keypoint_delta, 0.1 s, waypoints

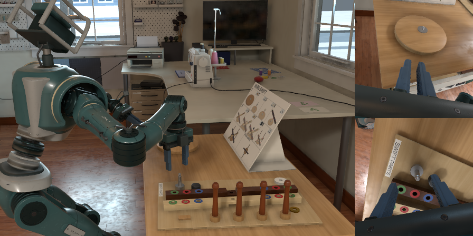R -9 523 1199, 1 100 -1, 79 0 61, 60. L -184 537 1704, 81 52 -26, -30 -1 -95, 12. Base. Camera 625, 0 29 96, 100 1 0

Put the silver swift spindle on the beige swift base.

R505500500502501497499501501 L500500501500500498500500498 B500500500
